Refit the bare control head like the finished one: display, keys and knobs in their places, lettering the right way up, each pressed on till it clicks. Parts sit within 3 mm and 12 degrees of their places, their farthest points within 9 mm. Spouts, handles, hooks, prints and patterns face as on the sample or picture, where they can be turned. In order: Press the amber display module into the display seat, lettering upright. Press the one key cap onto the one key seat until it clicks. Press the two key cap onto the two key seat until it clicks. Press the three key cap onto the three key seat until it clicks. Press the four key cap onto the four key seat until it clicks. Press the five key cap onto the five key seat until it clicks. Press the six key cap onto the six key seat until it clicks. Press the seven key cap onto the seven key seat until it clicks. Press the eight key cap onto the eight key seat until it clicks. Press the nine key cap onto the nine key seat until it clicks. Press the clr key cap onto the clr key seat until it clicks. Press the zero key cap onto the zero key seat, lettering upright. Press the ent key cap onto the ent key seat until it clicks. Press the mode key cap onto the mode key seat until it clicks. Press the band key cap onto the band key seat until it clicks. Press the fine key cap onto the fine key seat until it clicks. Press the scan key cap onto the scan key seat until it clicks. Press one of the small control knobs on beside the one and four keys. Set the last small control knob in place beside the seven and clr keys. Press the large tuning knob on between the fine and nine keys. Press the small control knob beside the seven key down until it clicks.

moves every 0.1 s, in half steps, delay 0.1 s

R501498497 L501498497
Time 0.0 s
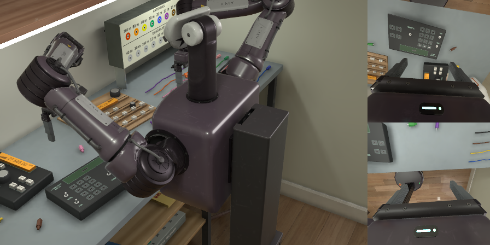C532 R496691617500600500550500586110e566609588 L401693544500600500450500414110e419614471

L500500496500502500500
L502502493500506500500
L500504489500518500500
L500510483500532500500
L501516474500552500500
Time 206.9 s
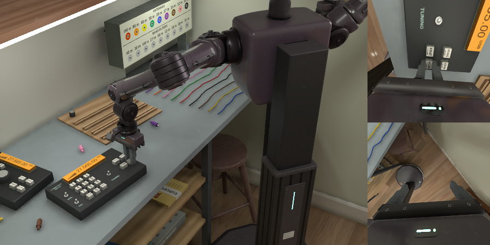C532 R643682709500600500595500532110e676599642 L443750578499600500422500563015e483639533

L502502499500500500500
L502500499500500500510
L502498499500500500505
hold
hold
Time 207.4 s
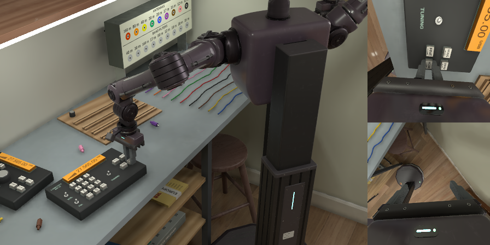C532 R643681709500600500595500532110e676600642 L443750578499600500422500563015e484639533

hold
hold
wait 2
L499494498
L500488500
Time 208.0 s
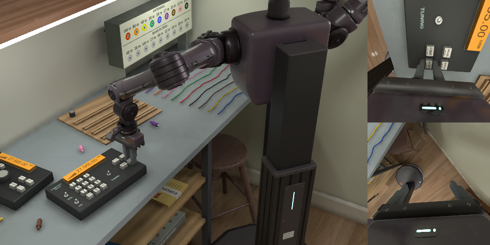C532 R643681709500600500595500532110e676599642 L443750578499600500422500563020e484638533

L501478502
L500472504502498499519
L490474514502492499500
L478480528502486499500
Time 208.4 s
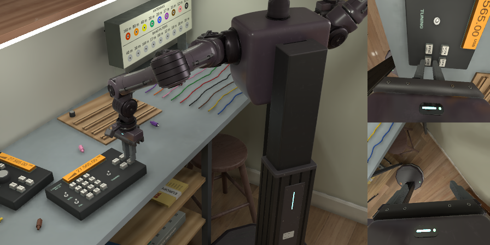C532 R643681709500600500595500532110e676599642 L443745579500600500422500563020e485637533

L463486548503480497500e457522516
L448490565505472496500e440532527
L435492583507468497500e427532543
L427492594507466497500e420530554
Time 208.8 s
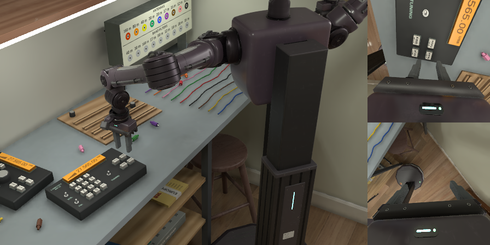C532 R643681709500600500595500532110e676599642 L435742589501600503413500549039e476641537

L425492600507464497500e420532565
L425492601508464499500e429528566
L425494601508464499500e434526574
L423494600508464499500
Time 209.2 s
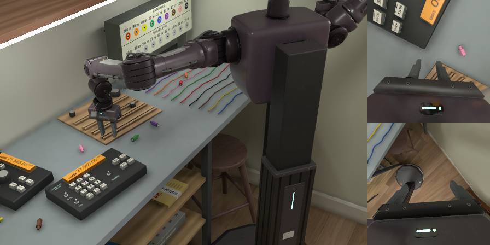C532 R642681709500600500595500532110e676599642 L418740611502600509403500524039e459647550

L423496600509464501500
L422498598509464501500
L424500598509464501500
L423502600508464503500
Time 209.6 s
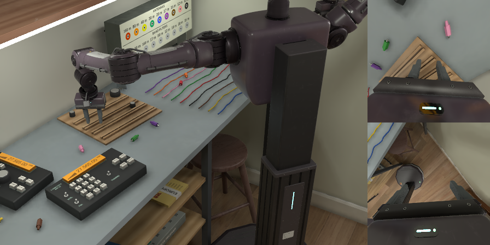C532 R642681709500600500595500532110e676600642 L400740634500599516400501496039e447651570

L422504598508464503500
L423504596508464505500
L429506589508466505500e491514623
L436508578506468504500e507512636
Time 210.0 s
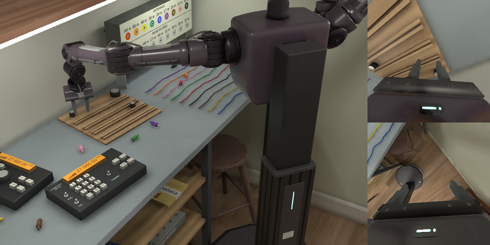C532 R642681709500600500595500532110e676600642 L383741657494598521405501468039e441656595

L445506564507472506500e519518628
L460510545504478505500e531524619
L473516525501486504500e537532597
L483510517502492506500e527532560
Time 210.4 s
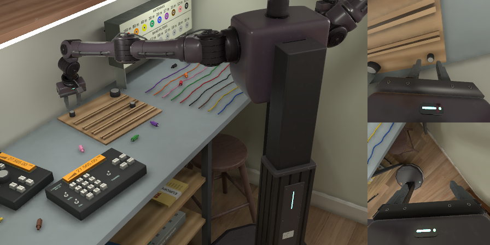C532 R642681709500600500595500532110e677599642 L371745672488597523414501448039e445659623

L494508502e513518523
L500504496e501504502
Le499500496
hold
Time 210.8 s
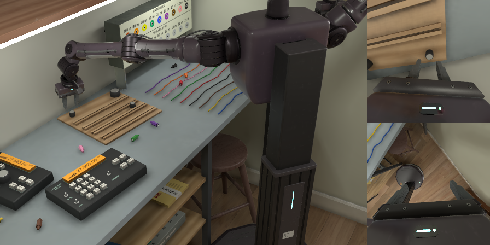C532 R643681709500600500595500532110e677599641 L368747675485596523416500445039e449663630

hold
hold
hold
hold
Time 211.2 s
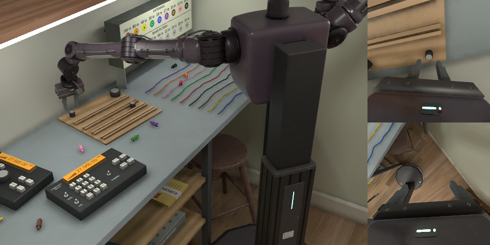C532 R643681709500600500595500532110e677600641 L368747675485596523416500446039e448663630

hold
hold
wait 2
L507496497
hold
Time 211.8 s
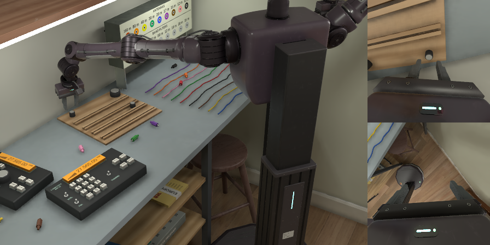C532 R643681709500600500595500532110e677600641 L368747675485596523416500446039e448663630

L507494497
L506496498
hold
hold
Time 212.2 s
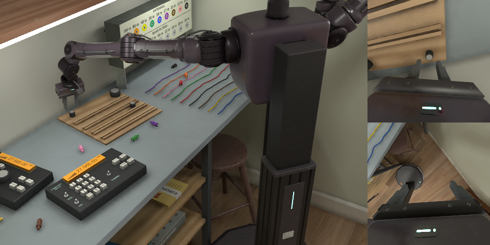C532 R643681709500600500595500532110e677600641 L369747675485596523416500446039e448662629

L506500498
L506504498e498502501
L503514497e503508501
L503522497e507518508
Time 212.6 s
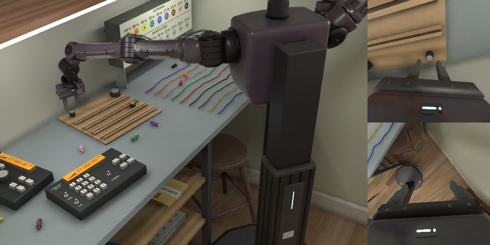C532 R643681709500600500595500532110e677600641 L369748675485596523416500446039e448663629

L504530499e508522510
L504530499e507520506
L506524498e505516502
L503516497e503512503
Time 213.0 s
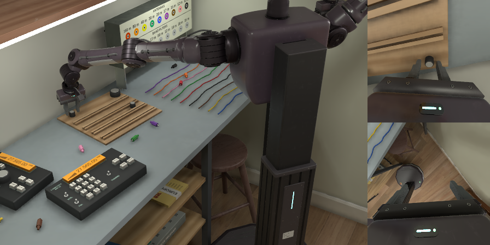C532 R643681709500600500595500532110e677599641 L369755675485596523416500446039e449666630

L504508499e503506501
Le499500498
L503496497
hold
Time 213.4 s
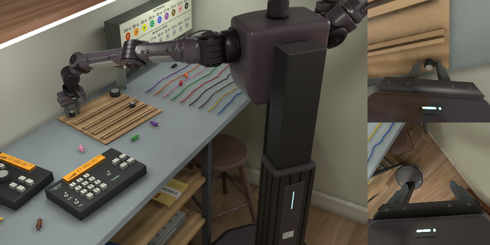C532 R643681709500600500595500532110e677600641 L368757675485596523416500445039e449667629

hold
L506498498500500500461
hold
L504496499
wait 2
